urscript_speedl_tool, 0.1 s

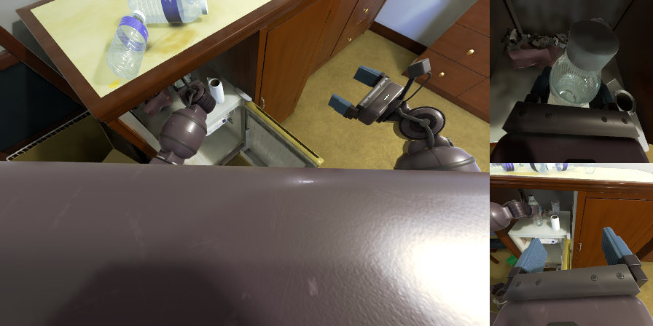R 272 329 341, -69 8 72, 70 -22 68, 94. L -240 501 522, -57 37 74, 79 0 61, 60. Camera 1269, 0 93 36, 100 0 0

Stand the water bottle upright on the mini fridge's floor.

speedl(in_tool([0.000, 0.000, 0.000, 0.00, 0.00, 0.00]), a=5) # right
rq_move(0) # right
speedl(in_tool([-0.080, 0.079, -0.212, -0.27, -0.04, 0.15]), a=5) # left
rq_move(121) # left
